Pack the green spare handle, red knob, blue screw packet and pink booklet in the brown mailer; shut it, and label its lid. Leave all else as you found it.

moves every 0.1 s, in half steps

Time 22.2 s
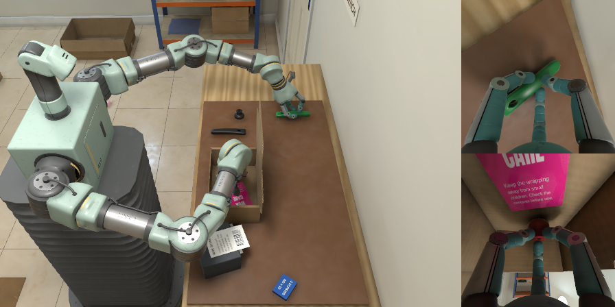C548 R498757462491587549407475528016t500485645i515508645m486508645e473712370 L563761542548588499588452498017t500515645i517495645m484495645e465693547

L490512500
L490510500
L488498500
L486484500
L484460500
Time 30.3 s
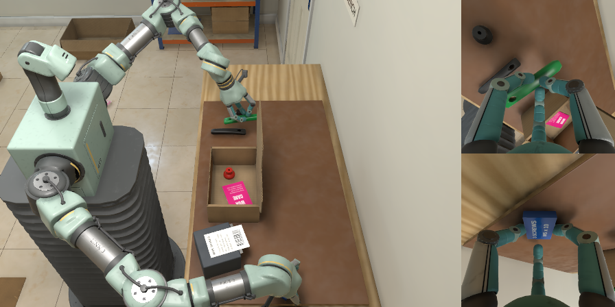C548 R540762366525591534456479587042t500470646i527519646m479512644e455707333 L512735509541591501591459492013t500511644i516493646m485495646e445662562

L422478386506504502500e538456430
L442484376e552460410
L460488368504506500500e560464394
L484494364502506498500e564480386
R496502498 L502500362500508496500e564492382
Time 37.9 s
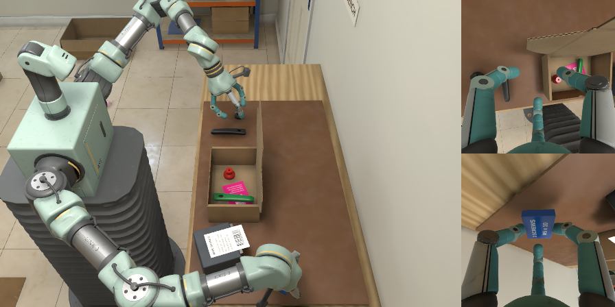C548 R538746363525591534456479587042t500469647i529517647m480512644e454699331 L504715493541589482538465414070t500543647i537479647m463478646e439652561

R498498500
hold
hold
hold
R474486512
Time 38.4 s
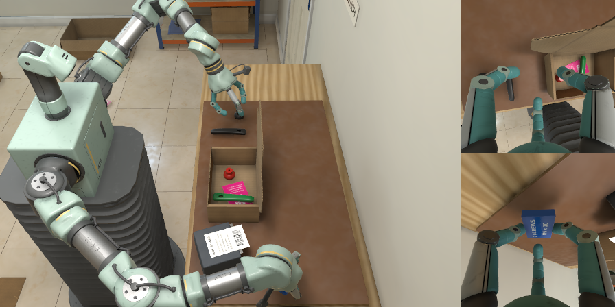C548 R538746363525591534456479587042t500469647i529517647m480512644e454699331 L504715495540590483536467413070t500543647i537479647m463478646e438652562

R450474526500498500500
R420460542
R402454556502496498500
R394454570502494498500
R394456580502492498500
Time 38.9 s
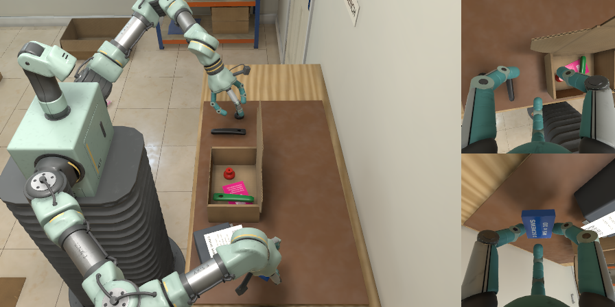C548 R524740372525590535455479587042t500469647i529517647m480512644e445698322 L503715495541590483536467413070t500543647i537479647m463478646e438652562

R404462594
R416468606500494502500
R436476618500496502500
R452482628
R470488634
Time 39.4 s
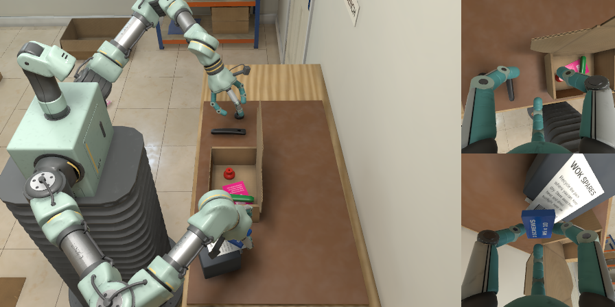C548 R508734393524590536452479585042t500469647i529517647m480512644e446696323 L503715495540590483536467413070t500543647i537479647m463478646e439652561

R480492636500498500500
R488500638500496502500
R496506638
R502516636
R508522634
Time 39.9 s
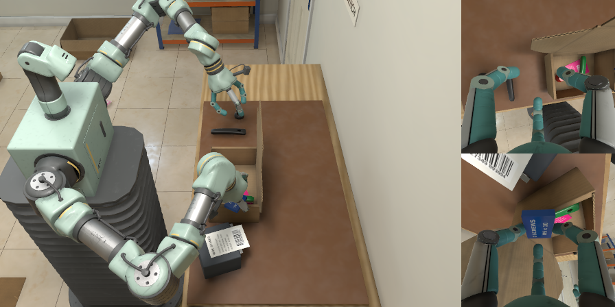C548 R506734422523591536450479584042t500469647i529517647m480512644e461696340 L504715495541590483536467413070t500543647i537479647m463478646e439652561

R512530632
R516536630
R516550622
R514564608
R510576578e522546574
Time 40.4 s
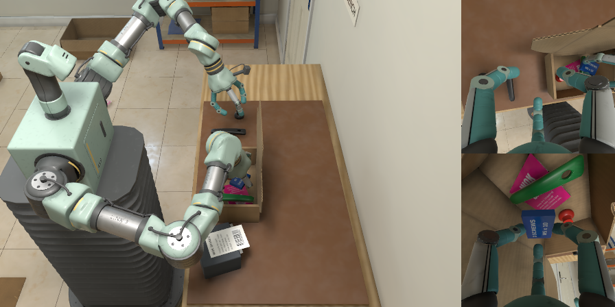C548 R509744449522591536450479584042t500469647i529517647m480512644e472702362 L504715495541590483536467413070t500543647i537479647m463478646e439651561

R506580548500498500500e510550548
R502574520e502544524
R498564506
R498540500
hold
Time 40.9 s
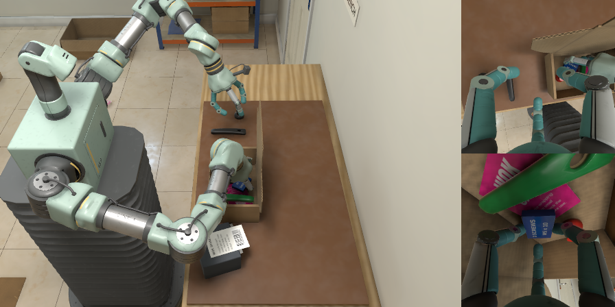C548 R510759455522591536450479584042t500469647i529517647m480512644e473710368 L503715495541590483536467413070t500543647i537479647m463478646e438652562

L498496498
hold
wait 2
R498498496
R498498494
hold
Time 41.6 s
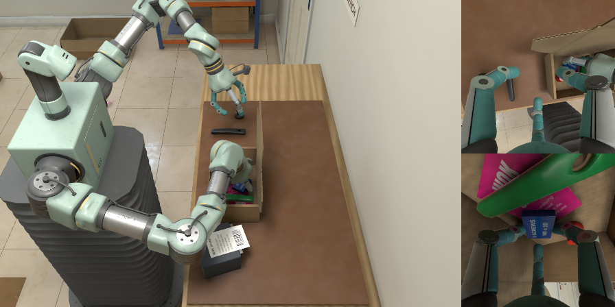C548 R510759455522591536450479584042t500469647i528517646m480512644e473711368 L504715495541590483536467413070t500543647i537479647m463478646e438652561

hold
hold
Rt500505499i494493498 L512482492504508498500
Rt500502500i498497500 L528466484508516496500
R498496498t500499500i501500500m499500500 L544456476514526494500
Rt500498500i502501500m498501500 L552460472516534494500
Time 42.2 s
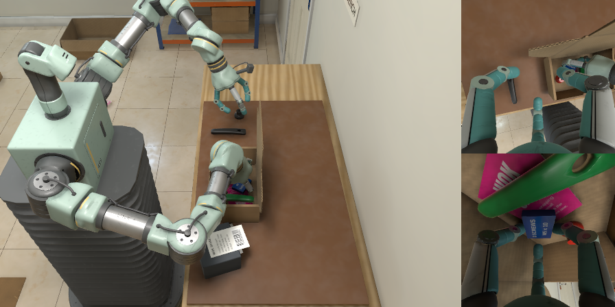C548 R510759455522591536450479584043t500469647i529518647m480512644e473711367 L506712494541590483531469410070t500543647i537479647m463478646e440650558

Rt500497499i503501499m496502500 L550476472516538496500e536486452
R498492498t500496500i504502500m496503501 L544490474514540498500
R498474498t500490500i510505500m487508502 L536504476512536500500
R496448496i507503500m487507502 L528512478508532500500
R494416490500500498500i504501500m489506501 L518510484
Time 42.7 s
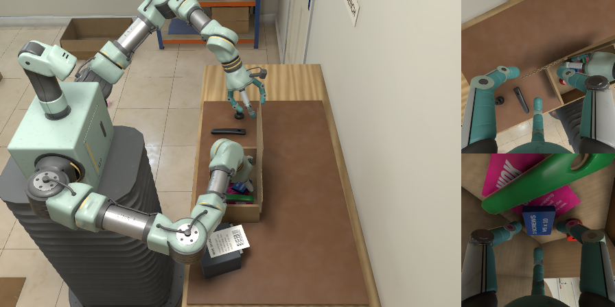C548 R511756455522591536450479584064t500459647i537522647m469518646e473709367 L517709488537591482504479402070t500543647i537479647m463478646e447648550

R490392480498498496500 L508504492502510500500
R484382458494494494500
R478380436490490492500 L496498498
R476386414486486488500
R476390404484484488500m499501501
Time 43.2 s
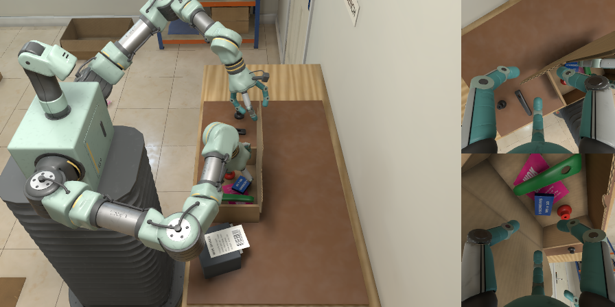C548 R508733445525591533445485582069t500457647i538522647m464521646e472693360 L518710487536591481500480402070t500543647i537479647m463478646e448649549

R478394400484484486500
R480396398484484488500
R488400396484482488500
R498402394484482488500
R514408392482480486500
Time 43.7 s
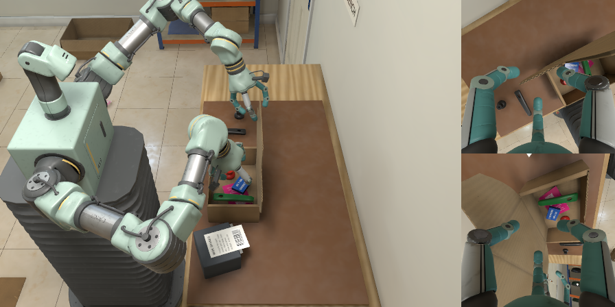C548 R505712424530592526435500576070t500457647i538521647m463522647e462676345 L518710487536591481500480402070t500543647i537479647m463478646e448649549

R526418394482478486500
R540452416480472486500
R546490444480470486500
R548530480482472486500
R544550502488480490500
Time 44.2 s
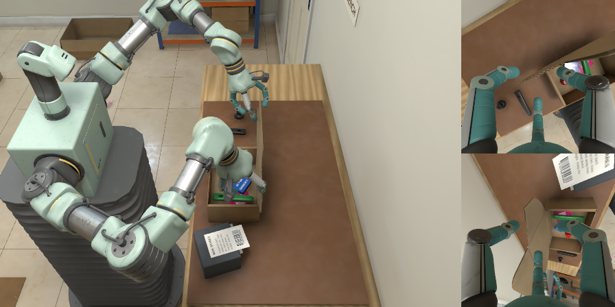C548 R513704408535592520422516561070t500457647i538521647m463522647e456670339 L518710487536591481500480402070t500543647i537479647m463478646e448649549

R530542510492488494500
R514522508
hold
hold
hold
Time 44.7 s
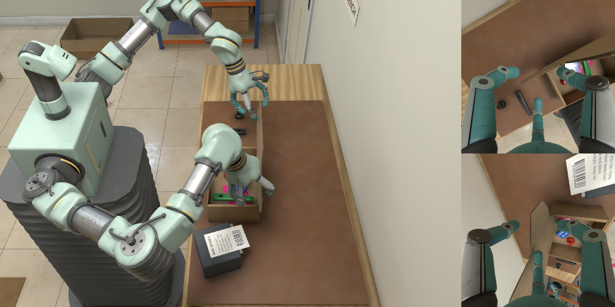C548 R517710409536591518420521556070t500457647i538521647m463522647e458673341 L518710487536591481500480402070t500543647i537479647m463478646e448649549

hold
hold
hold
R498498502 L498498498
hold
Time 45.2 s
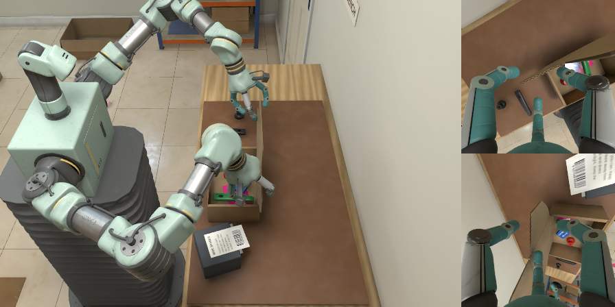C548 R517710409536591518420521556070t500457647i538521647m463522647e458673341 L518710487536591481500480402070t500543647i537479647m463478646e448649549

R496498502
hold
hold
R498514500 L496514500
R498528500500502500500 L496528500500498500500
R496540504500512500500 L494540498500486500500
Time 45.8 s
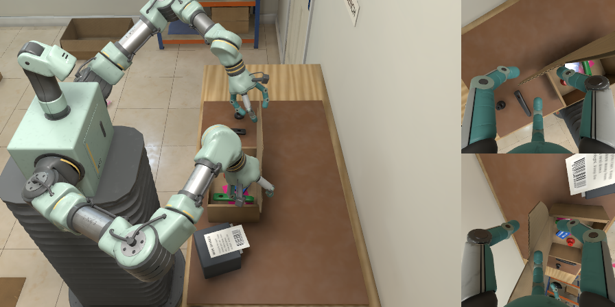C548 R517711409536591518420521556070t500457647i538521647m463522647e458674341 L518711487536591481500480402070t500543647i537479647m463478646e449650549

R494536506500526500500 L492536494500474500500
R490524510500538500500 L488526490500462500500
R486512512500544498500 L484514490500454500500
R482506514500548498500 L482504488500452500500
R480502516500548500500 L482500484500452500500
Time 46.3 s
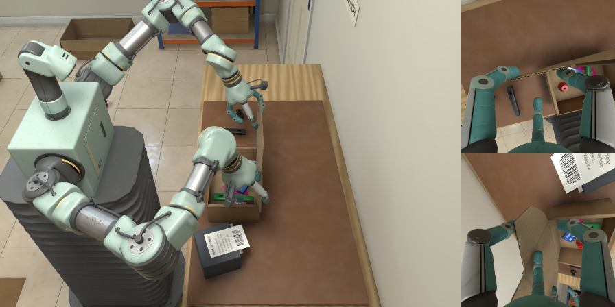C548 R516718411540591509436521574070t500457647i538521647m463522647e461675343 L516718485539591491525480405070t500543647i537479647m463478646e451649546

R480502518502548500500 L482500480500452500500
R482502522502548500500 L482502478498452500500t500501500
R484502526504548500500t500502500 L482502474496452498500
R484502528506548500500m499499500 L482502472494452498500t500503500
R484500532510546498500t500503499 L484500470490452498500i496501499
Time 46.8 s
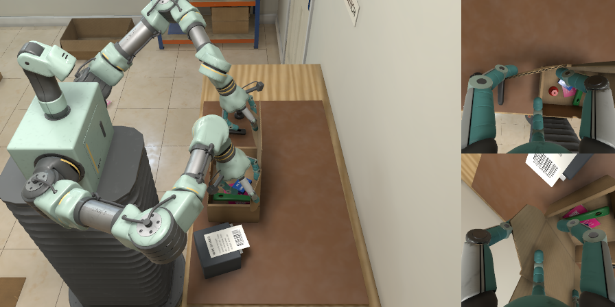C548 R512718415541591497465519592070t500455647i538521647m465522647e464673351 L513718481541591503555478419072t500542646i541477647m463478646e453645537

R486500534512546498500t500504499m496499499 L486498468486454498500t500503501i495502499e514492458
R486498534518542496500 L486496468480456496500i494502499
R488494534524538492500t500504500m495500500 L486494468476462492500t500498500i495502499m503502500
R488490530532532488500t500504500m495501500 L486490470468468488500t500493499i492504499m508505499
R488488528536524484500 L486488472464476484500t500492499i491505499m509505499
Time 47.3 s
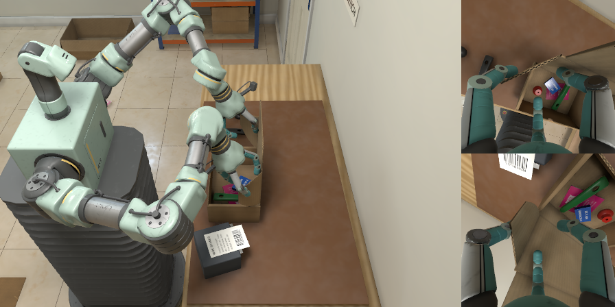C548 R510718421544590497495506600069t500457646i538521647m464520646e467675356 L511718475543590503575466443068t500541646i540478646m465480646e454643533

R486486524540518482500m496502500 L486486476460482482500t500502500i497501500m497499500
R486486522542512478500m497502501 L486486478458488478500m494497501
R488488516542510476500m500501501 L488488482458490476500
R490490514540510476500m502500500 L490488486460490476500i497501500
R494490510534510480500 L494490490466490480500
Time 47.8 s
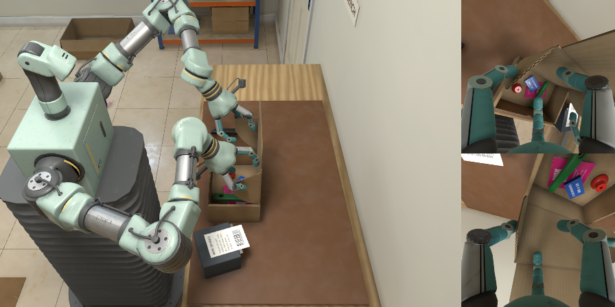C548 R508715426557580516504478597071t500457646i538521647m461522647e466685349 L509716470557580483573441465071t500542646i540478647m463479647e452649544

R496492508526508484500 L496492492474492484500i496502500
R496494504516504490500 L498494494484496490500i495502500
hold
L498498498i495502500
R498498500 Li495502500
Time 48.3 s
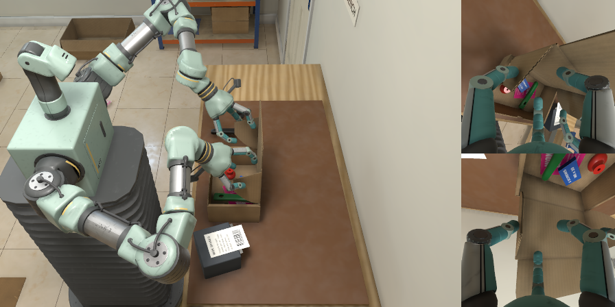C548 R508714427564574524505466594070t500457646i538521647m462522646e465690346 L509715469563574476569432475070t500542646i538478647m463479647e452653548

hold
Rt500502500
hold
R498496500504500500500e498504496 L498496502496500500500
R498496498512498502500e492518486 L498496504488502502500
R498494494522494504500 L498494506478506504500
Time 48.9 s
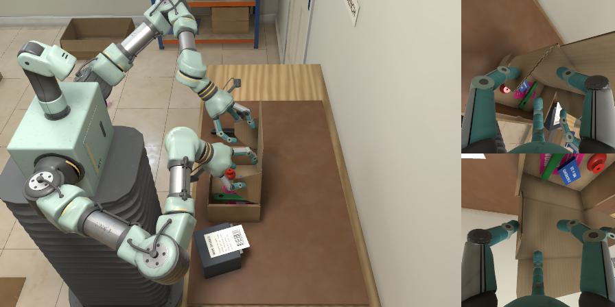C548 R508714427563573525505464593070t500457647i538521647m462522646e464690345 L509714469563573474569432476069t500542646i536478647m463479647e451654549

R500492490534490506500 L500492510466510506500
R500490488542488506500 L502490514458512508500
R500490486546488508500t500501500 L502490514454514508500i498501499e470572576
R500490486546488508500 L502492514454514508500e470570568
R500492486548488508500 L502492514454514508500e470568560
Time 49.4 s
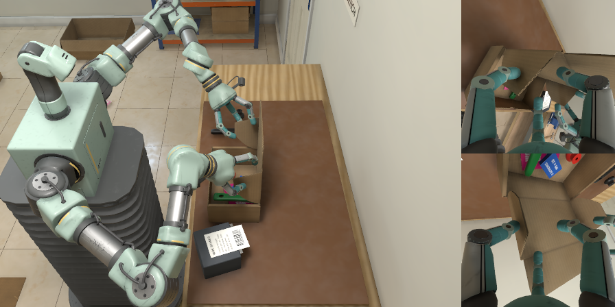C548 R508713425558567546501443582070t500458647i538521647m462522646e457704336 L509713471557568453571431487068t500542646i535479646m463479647e446666563

R500492486548488506500 L502492514452514508500i499500500e472568550
R500492488548488506500 L500492512452514508500e474570544
R502492486548488508500 L502492512452514508500i500500501
R502494486548488508500t500499500 L502494514452512508500
R502498484548488508500 L502496516452512506500
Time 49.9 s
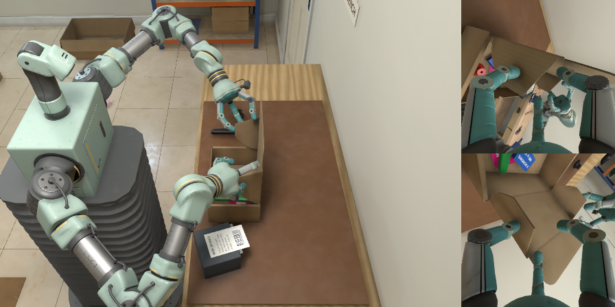C548 R509711423548548573499417555070t500458647i538521647m462522646e448720329 L509711473546548426576435504069t500542646i537479647m463479647e440680573

R500500484548490506500 L502498516452510506500
R502500484548490506500 L502500516452510506500i499500500
R502500484548490506500 L502500516452510508500
R504500484546492510500 L502500516454510512500i500499500
R506502484544494516500 L504500514456506518500
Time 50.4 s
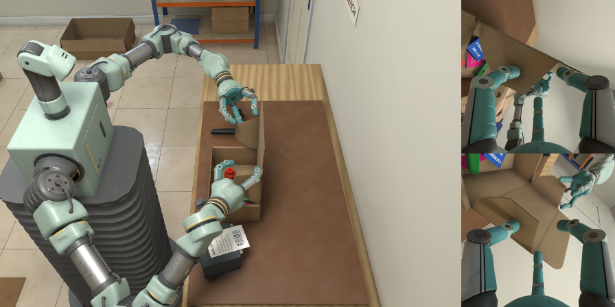C548 R509710420540523589501403524071t500457647i538521647m462522646e440734329 L510711476538523411580444519069t500542646i537479647m463479647e436701577

R508502486540496524500 L508502512460504524500
R510504488538498530500 L508502510462504530500
R510502490532498532500 L510502508468502532500
R512502494522498536500t500501500 L512502504476502536500
R512500498510498538500 L512500500490502538500
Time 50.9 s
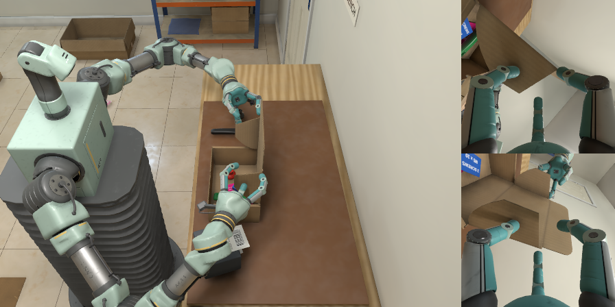C548 R511711418536507593518402501071t500457647i538521647m462522646e437743333 L512711479533508406589465529070t500542646i538479647m463479647e436712576

R514498504496498542500 L514498494502504542500
R514496508486496542500 L514496490514504542500
R512496510478494538500 L512496486522506538500i498499500
R510494514472490532500 L510494484530510532500
R508494516466486522500 L508494482536514522500
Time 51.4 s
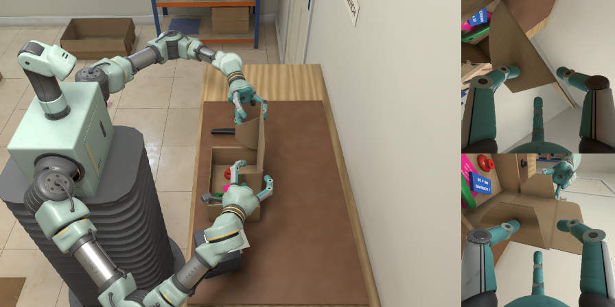C548 R514712419528525593547412509070t500457647i538521647m462522646e445732333 L515712477525524406597492524069t500542646i538479647m463479647e442702573

R506492518464480512500 L506492480536520512500
R502492518468472502500 L502492480532528500500
R492496516476470490500 L492496484524530490500
R480500512484474478500 L478500488518526478500
R464506508490482466500 L464506492510518468500
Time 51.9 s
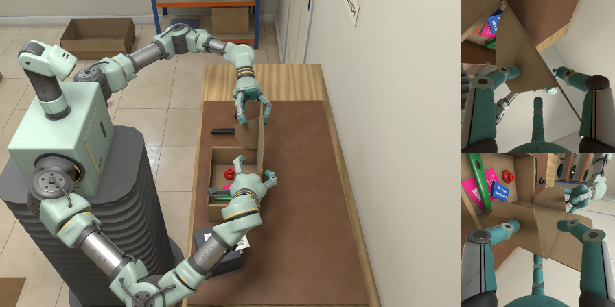C548 R515712422512544589546418534071t500457647i538521647m462522646e454719336 L516712474510543410599491507069t500542646i537478647m463479647e451692566

R450512504494492458500 L450512496504508458500
R444518502498498454500 L444518498500502454500
R442522502500500452500 L442522500500500450500
R444526502500500452500 L444526500500500450500
R448530502500498452500m501500500 L448530500500500452500
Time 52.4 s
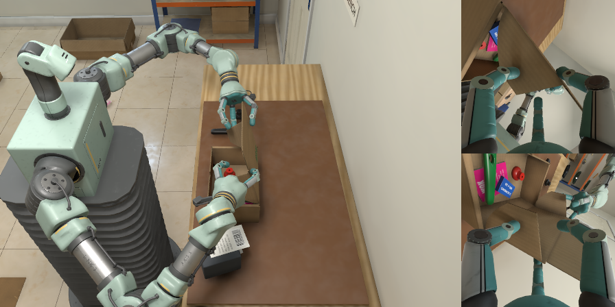C548 R504716423523542588514409539070t500458646i538521647m462522646e445725329 L505716474520542411590457501069t500543646i536478647m463479647e441696574

R450534502500498452500 L450534498498500452500i501500500
R452538502500498452500t500499501 L452536498498500452500
R454542502500500452500 L454540500498500452500
R458544502500500452500m502499501 L458544500498500452500
R468538500494498460500t500498500 L468538500506504460500e476518512
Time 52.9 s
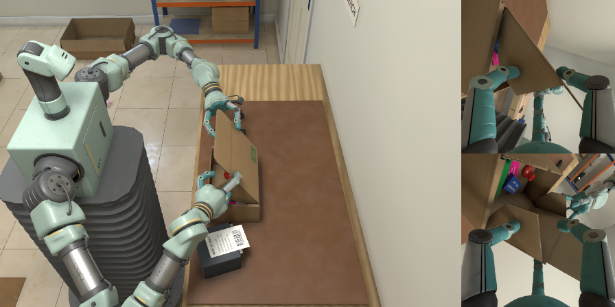C548 R495724423535532588482410540071t500458647i538521647m462522647e432734323 L496724474533531411570429501070t500543646i537478646m463479647e431703580

R482522496480494478500m503498500 L482522504520506478500
R496506492472494494500 L496504506530506494500
R504498490470494504500 L504496508532504504500i500501500
R504496492476496506500 L504496506524502506500i499501500
L502496504514502504500
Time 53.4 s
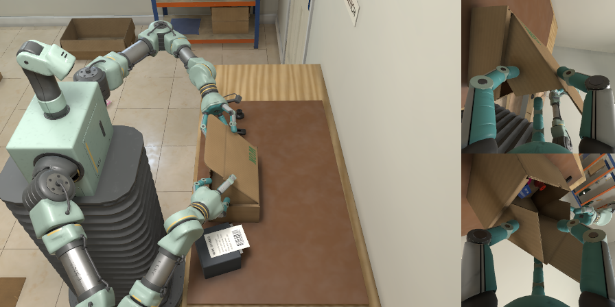C548 R494727421535543583473419553071t500456647i538521647m463522647e433730322 L495727475533543416564425487070t500543646i538478647m463479647e432697580

R498496500494500502500t500501500
Rm502498500
hold
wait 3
Rm502498499 L496498498
hold
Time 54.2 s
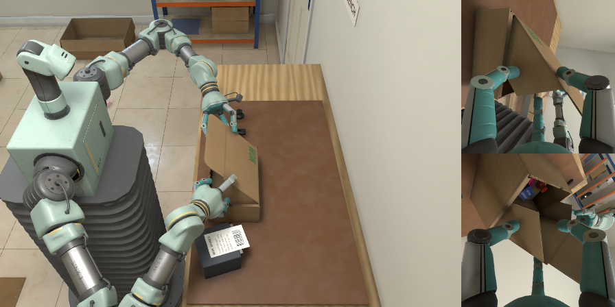C548 R494727421535545582474421555070t500457647i538521647m463521647e434728322 L495727475532545417565425484070t500543646i537479647m463479647e432696580

L496496496
L496496498
hold
hold
hold
R498492478494496498500t500495500i504503500m496502500
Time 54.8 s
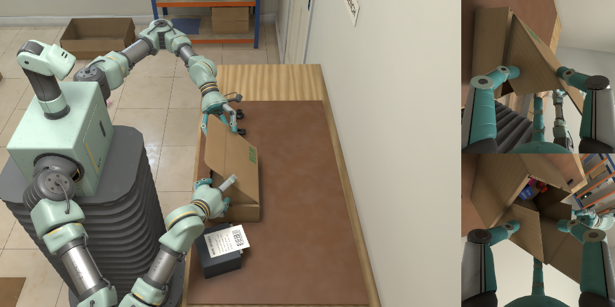C548 R494727421534545582474421555070t500457647i538521647m463521646e434728322 L495727475532545417565425484070t500543646i537479647m463479647e432696580

R500488460488490494500m495503500
R502484452478482490500m495503500
R504482462472476486500i502501500m497502500
R504484480466472484500m499501500
R506484490464472482500
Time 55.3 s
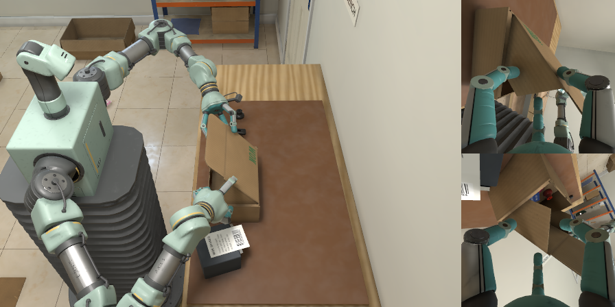C548 R495725414527557578459434563080t500452647i542524647m458524646e435721320 L495727475532545417565425484070t500543646i537479647m463479647e432696580

R508480496462472482500
R512474498462472482500
R518460500464470482500
R524448502464470482500
R530436506464470482500
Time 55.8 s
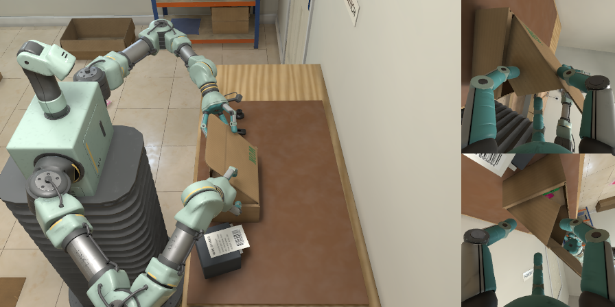C548 R498719413521571567440455566080t500452647i542524647m458524646e446709324 L495727475532545417565425484070t500543646i537479647m463479647e432696580

R534430510462470482500
R534432516462472482500
R530436522464472482500
R522444528464472482500 Lt500499501
R516452530464470482500
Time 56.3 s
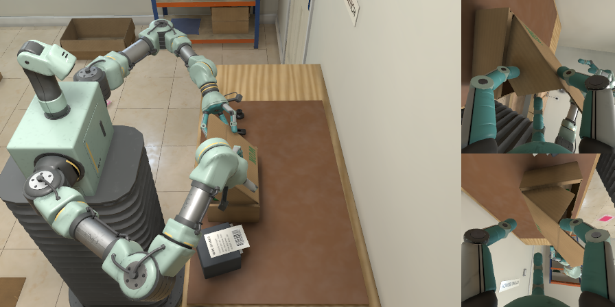C548 R505706417518586548421484559080t500452647i542524647m458524646e458690336 L495727475532545417565425484070t500544647i537479647m463479647e432696580

R508460534464470482500 Lt500498500
R504466538464470480500
R496468548464472480500
R490470556464472480500
R484472568464472480500
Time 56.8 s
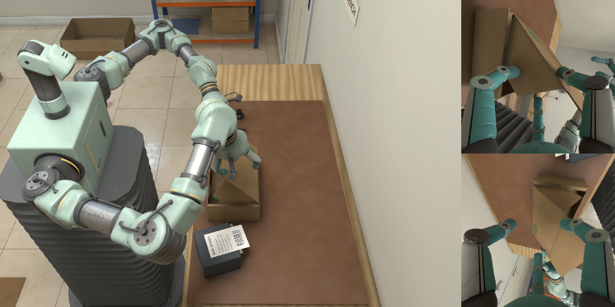C548 R506700426522593529410509542080t500452647i542524647m458524646e464673349 L495727475532545417565425484070t500543647i537479647m463479647e432696580

R478476578464472480500
R470482586464472480500
R464488592464472482500
R460494594464472482500 Lt500498499
R458496592464472482500 L498498500
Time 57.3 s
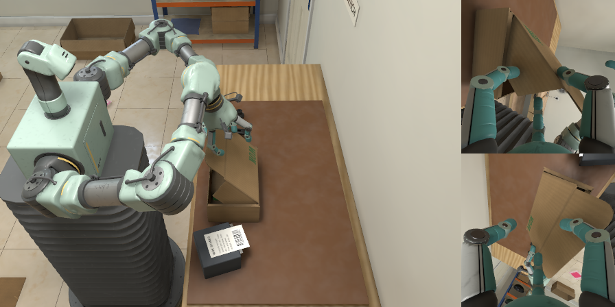C548 R500697444531595509406529517080t500452647i542524647m458524646e467659369 L495727475532545417565425484070t500543647i537479647m463479647e432696580

R462496582468474484500 L500494518
R468496566474478486500 L502492538498500500500
R480498540 L502500556490494498500t500498500
R488498518 L502514558482488496500
R494498502498498498500 L502532546472482494500t500499500
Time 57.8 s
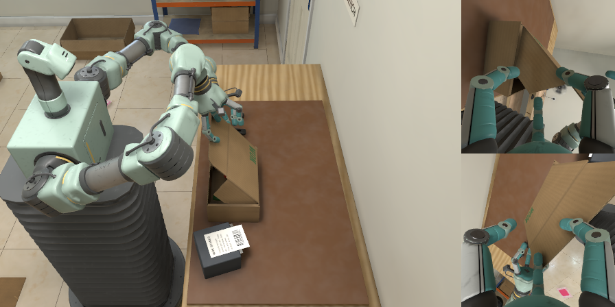C548 R495697455538593499407538502080t500452647i542524647m458524646e466651385 L495727483534541416565424489069t500541646i537479647m463479647e426699583

L502542528468480492500t500501500
L502548514466478492500
L502546508468478492500
Ri500501500 L504548498470480492500t500501500e476590492
L506550482474482494500e486604480
